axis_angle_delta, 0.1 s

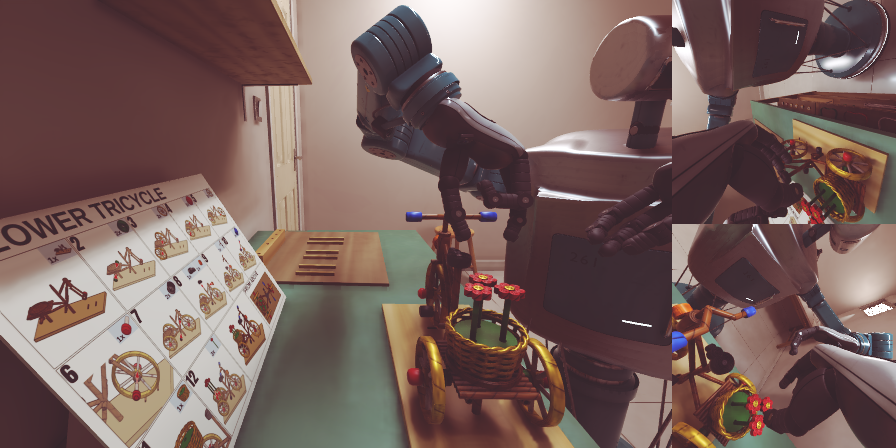R 573 -101 1028, 26 23 -94, -67 75 -1, 21, tips 15 22 124, 15 72 125, 6 44 74. L 507 8 1020, 53 -53 -66, 83 49 27, 30, tips 15 -25 124, 21 -69 125, 4 -69 125. Base. Camera 923 10 1121, -69 -67 -25, -69 72 -1

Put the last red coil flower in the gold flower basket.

right position: -0.1 0.0 4.0; rotation: -0.78 0.51 0.37 0.1; thumb: 0.0 0.0 0.0; index: 0.0 0.0 0.0; middle: 0.0 0.0 0.0
left position: 0.2 1.6 1.1; rotation: 0.97 0.09 -0.20 0.1; gripper: 3.0; thumb: 0.0 0.0 0.0; index: 0.0 0.0 0.0; middle: 0.0 0.0 0.0
base: 0.0 0.0 0.0
